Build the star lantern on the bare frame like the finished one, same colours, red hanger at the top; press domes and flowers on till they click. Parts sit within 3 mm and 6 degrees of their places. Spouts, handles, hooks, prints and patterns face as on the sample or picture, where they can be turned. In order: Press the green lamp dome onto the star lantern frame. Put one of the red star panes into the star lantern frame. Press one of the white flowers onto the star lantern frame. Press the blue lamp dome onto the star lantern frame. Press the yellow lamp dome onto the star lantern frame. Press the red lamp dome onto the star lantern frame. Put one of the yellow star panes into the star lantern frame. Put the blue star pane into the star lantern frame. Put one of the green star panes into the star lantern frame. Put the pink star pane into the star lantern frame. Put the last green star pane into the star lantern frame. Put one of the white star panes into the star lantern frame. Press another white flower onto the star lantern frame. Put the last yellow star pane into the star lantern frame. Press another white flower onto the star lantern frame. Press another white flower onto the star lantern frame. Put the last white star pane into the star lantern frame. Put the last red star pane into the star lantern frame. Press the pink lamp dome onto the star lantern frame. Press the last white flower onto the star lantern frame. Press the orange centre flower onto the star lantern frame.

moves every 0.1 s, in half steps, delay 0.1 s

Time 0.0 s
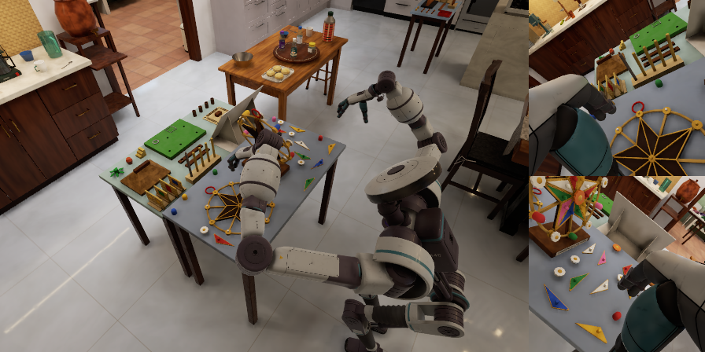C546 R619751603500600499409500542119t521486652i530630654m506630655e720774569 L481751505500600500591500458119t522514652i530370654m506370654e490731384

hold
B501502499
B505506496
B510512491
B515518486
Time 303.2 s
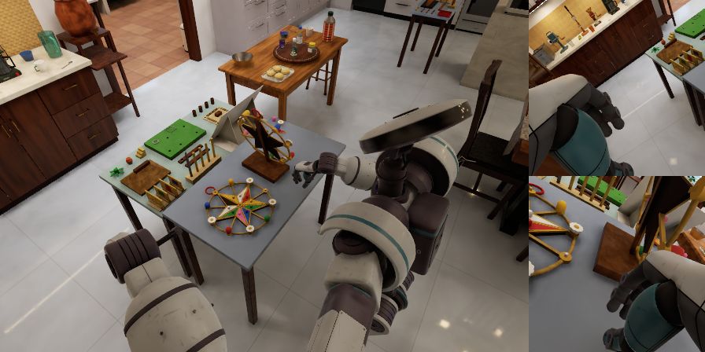C546 R552802534498600503444496583024t522536653i534580655m509581654e680775493 L417689353497600502578504438050t521477653i534407655m509407655e509664250

R570486548501528498500
R550490535501520498500
R525494520501512498500
R509498508
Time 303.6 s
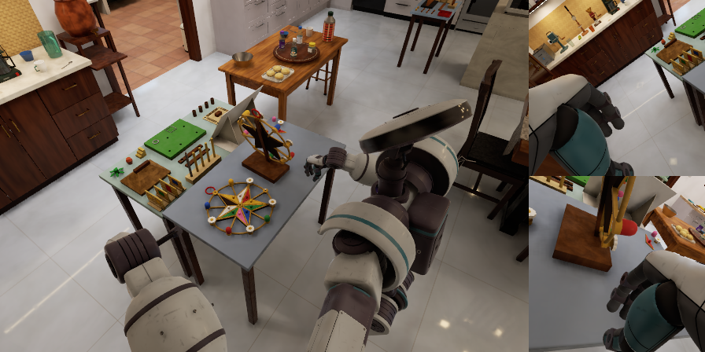C546 R563799541498600503457496590024t522536653i534580655m509581654e686773491 L417689353497600502578504438050t521477653i534407655m509407655e509664250

hold
hold
hold
B501497500
B502493500
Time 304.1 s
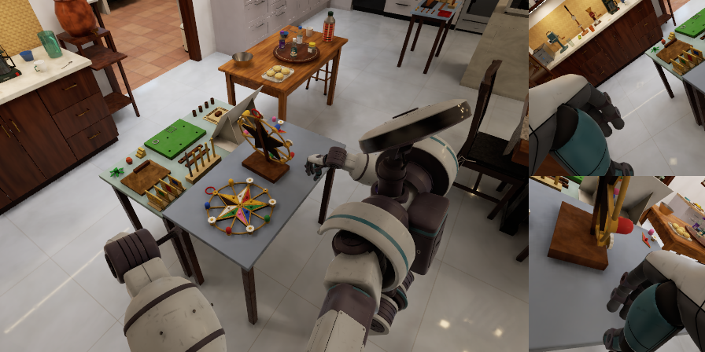C546 R564799541499600504458496591024t522536653i534580655m509581654e685773491 L417689353497600502578504438050t521477653i534407655m509407655e509664250

B504487500
B505482500
B507477500
B508473500
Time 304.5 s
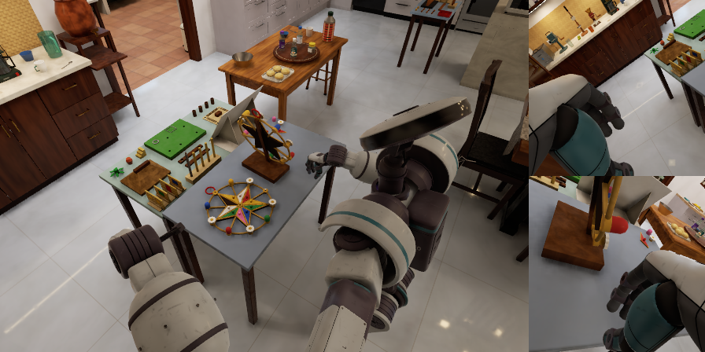C546 R566799547499600504458496590024t522536653i534580655m509581654e688773498 L419689358497600503578504438050t521477653i534407655m509407655e512664256

B509469500
B510466500
B511464500
B512462500
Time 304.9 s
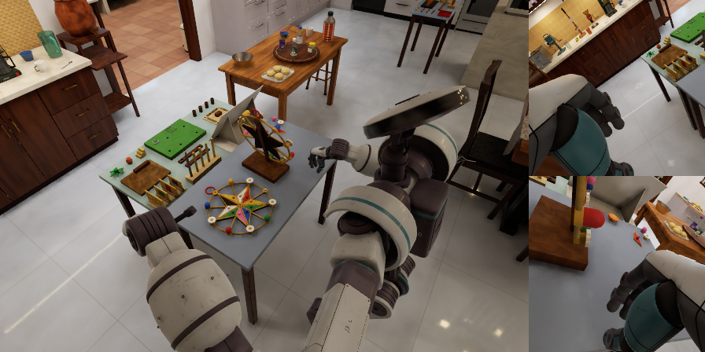C546 R571799559499600504458496590024t522536653i534580655m509581654e693773511 L424689371497600502578504438050t521477653i534407655m509407655e517664270

B512461500
B512461500
B511461500
B511462499
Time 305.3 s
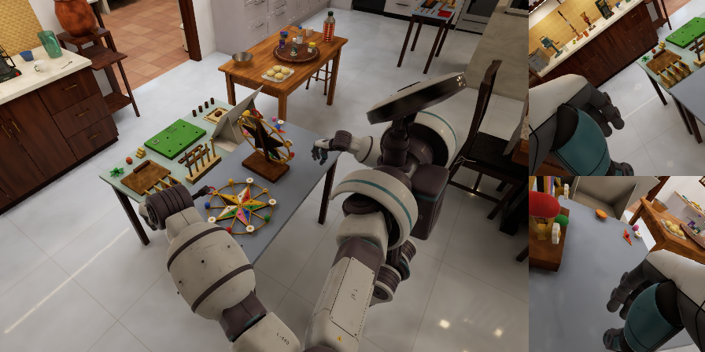C546 R577799575499600504458496590024t522536653i534580655m509581654e699773527 L430689387497600502578504438050t521477653i534407655m509407655e523664285

B511464499
B510467500
B509470500
B508473500
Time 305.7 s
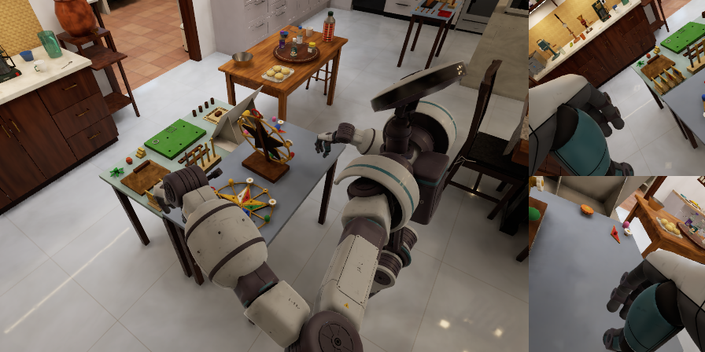C546 R583799589499600503458496591024t522536653i534580655m509581654e705773540 L436689401497600502578504438050t521477653i534407655m509407655e529664299

B507477500
B506482500
B504487500
B502492500
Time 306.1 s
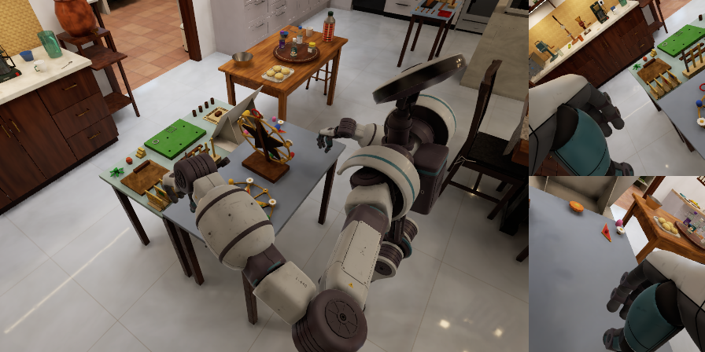C546 R586799598499600503458496591024t522536653i534580655m509581654e708773548 L439689410497600502578504438050t521477653i534407655m509407655e531664307

hold
hold
hold
hold
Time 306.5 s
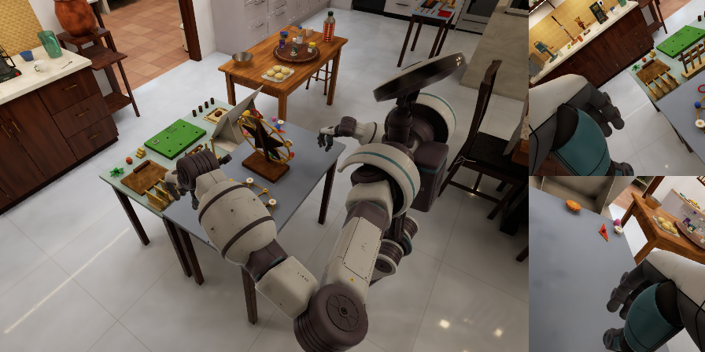C546 R587799599499600504458496591024t522536653i534580655m509581654e708773548 L440689410497600502578504438050t521477653i534407655m509407655e532664307

hold
hold
hold
hold
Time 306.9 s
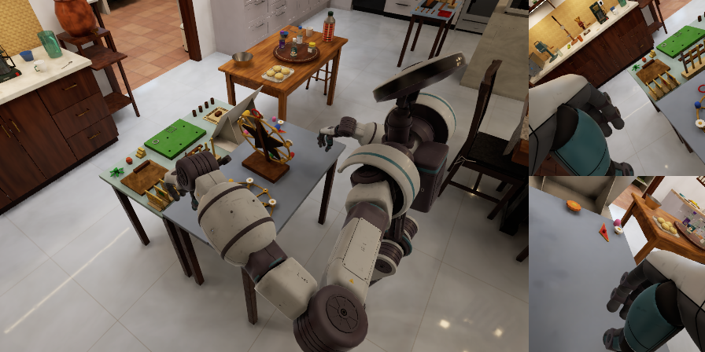C546 R587799599499600504458496591024t522536653i534580655m509581654e708773548 L440689411497600502578504438050t521477653i534407655m509407655e532664307

hold
R485498519
R466498541500498500500
R446502566
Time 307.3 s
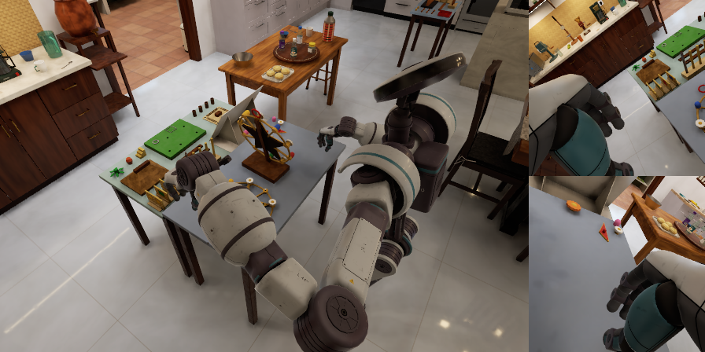C546 R585799601499600504458496591024t522536653i534580655m509581654e705774551 L440689410497600502578504438050t521477653i534407655m509407655e532664307

R436506579498498499500
R427508586
R424506587498498501500
R422508583e416500548
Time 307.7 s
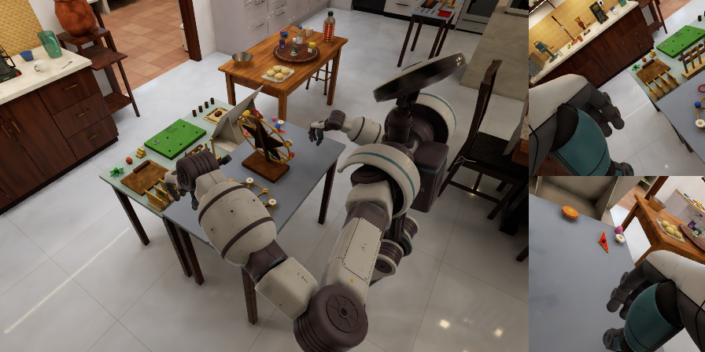C546 R571800617500600502456498590024t522536653i534580655m509581654e688776561 L440689411497600502578504438050t521477653i534407655m509407655e532664307

R422506583501500502500
R422506583
R422510583501502502500
R420510582
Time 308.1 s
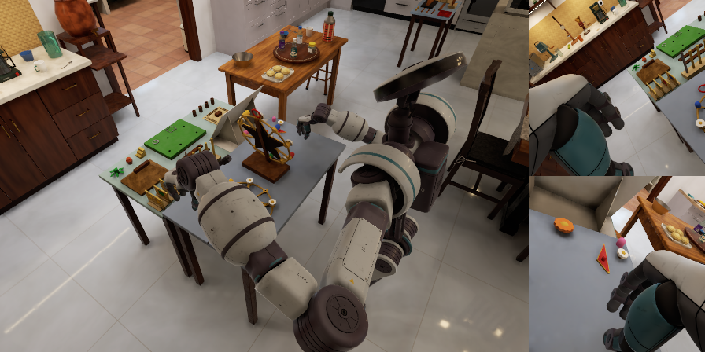C546 R555802634500600501456499590024t522536653i534580655m509581654e669775570 L440689410497600502578504438050t521477653i534407655m509407655e532664307

R421510584502502501500
R422512583
R424514583503502503500
R424516583
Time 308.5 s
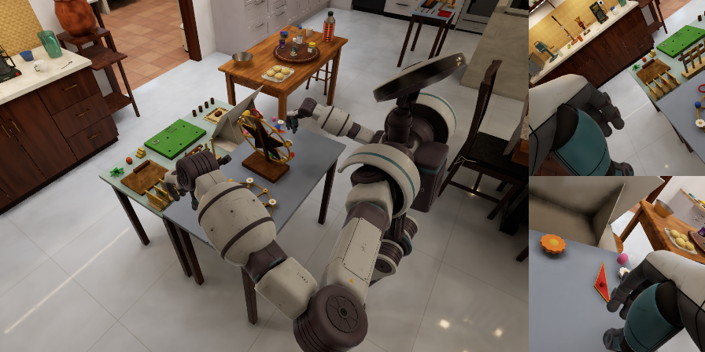C546 R539804651500600501457499590024t522536653i534580655m509581654e649772576 L440689411497600502578504438050t521477653i534407655m509407655e532664307

R429518577
R443520563504500501500e433476520
R461522543e456482513
R482514522
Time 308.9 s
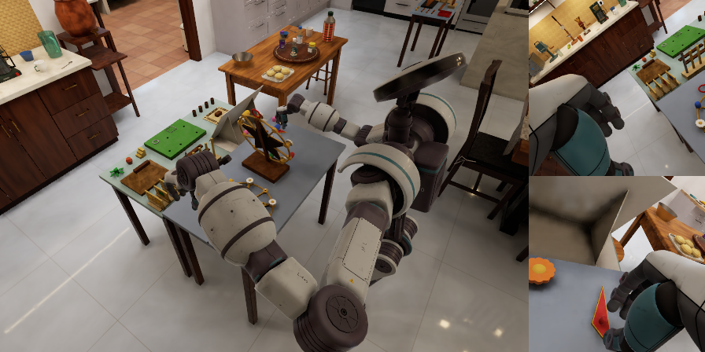C546 R526808665500600502457498590024t522536653i534580655m509581654e634767580 L439689411497600502578504438050t521477653i534407655m509407655e532664307

hold
hold
hold
R502516499
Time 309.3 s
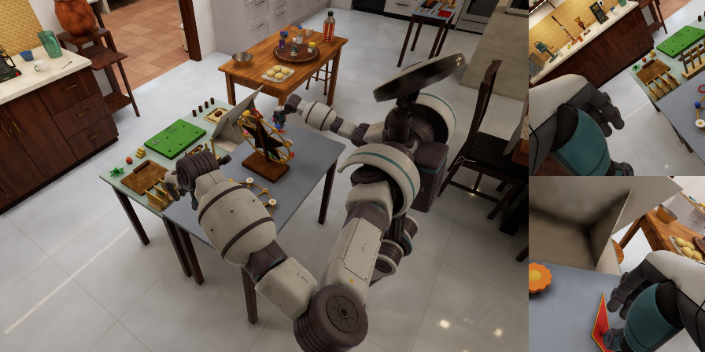C546 R525809667499600503457497590024t522536653i534580655m509581654e633767580 L440689410497600502578504438050t521477653i534407655m509407655e532664307

R504532499
R504542499
R502536501
R502528499
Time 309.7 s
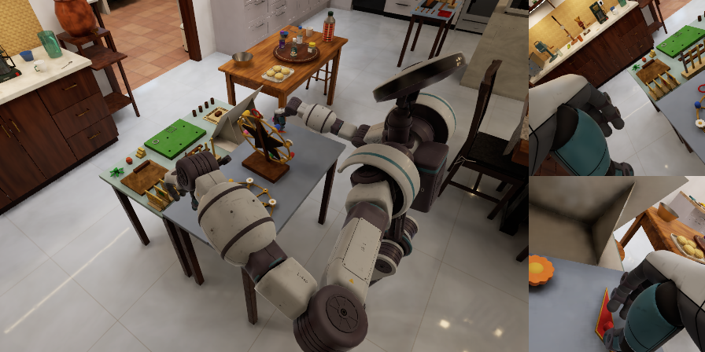C546 R525814667499600503457497590024t522536653i534580655m509581654e633768579 L440689411497600502578504438050t521477653i534407655m509407655e532664307

R502522499
R500512500
hold
hold
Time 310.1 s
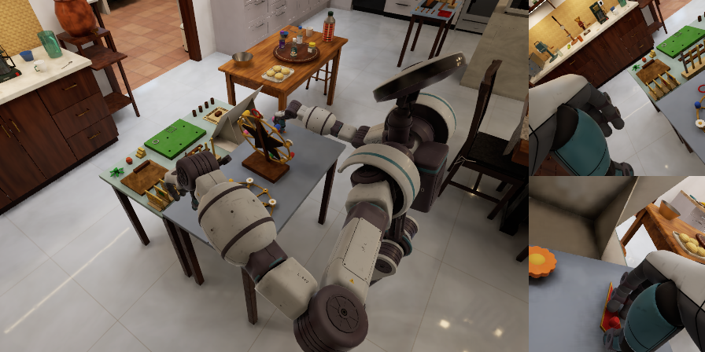C546 R525818667499600503457497590024t522536653i534580654m509581654e633769578 L440689410497600502578504438050t521477653i534407655m509407655e532664307

Rt500502500i500499500m500498500
Rt500505500i500495500m500495500
Rm500495500
Rt499505500i499495500m500495500
Rt499500500i499494500m500495500
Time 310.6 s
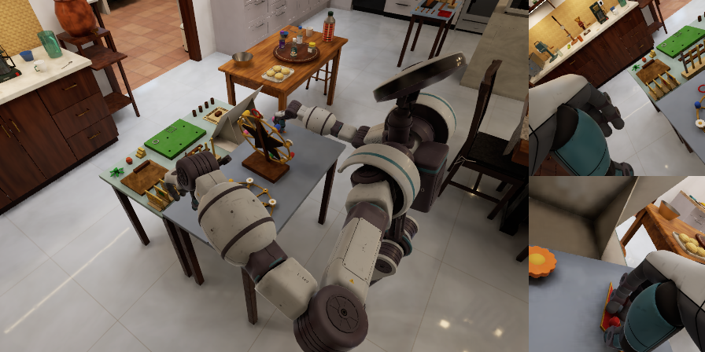C546 R525818667499600503457497590016t522540654i534577655m509576655e633769578 L440689410497600502578504438050t521477653i534407655m509407655e532664307

R500502500i500494500m500495500
Ri500494500m500495500
Ri500493500m500495500
Ri500493500m500495500
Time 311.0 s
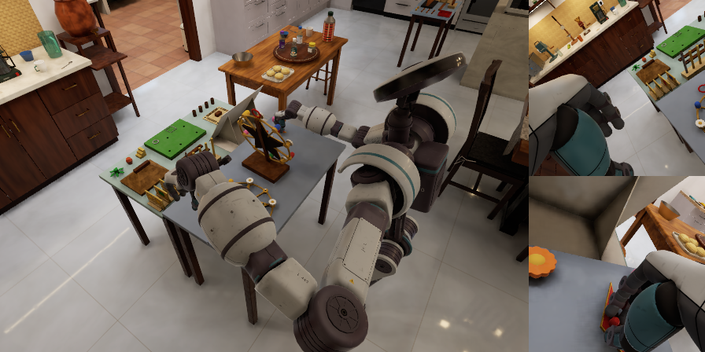C546 R525818667499600503458497590010t521539654i534571655m509570655e633769578 L440689410497600502578504438050t521477653i534407655m509407655e532664307

Rt500504499i499497498m500499499
Rt501508498i499497497m499499498
Rt501511497i499496497m499498498
Rt501510497
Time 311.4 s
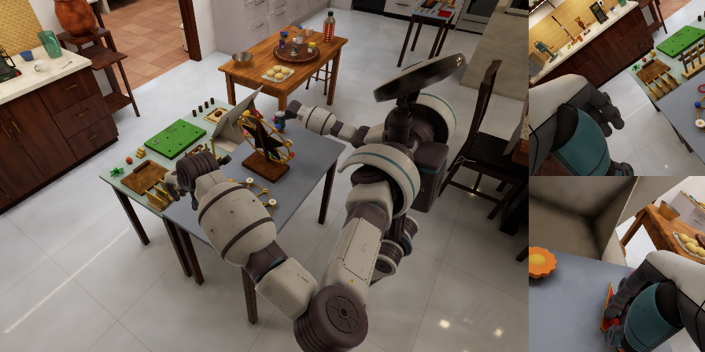C546 R525818667499600503457497590004t521543653i534568654m509567653e633769578 L440689410497600502578504438050t521477653i534407655m509407655e532664307

Rm500497499
hold
hold
R502488499i498495498
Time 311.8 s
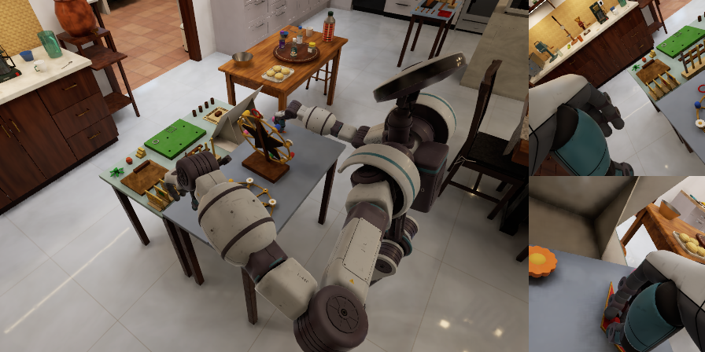C546 R525818667499600503457497590001t521545652i534567654m509566653e633769578 L440689410497600502578504438050t521477653i534407655m509407655e532664307

R505470494
R518446478
R533432455
R547430434
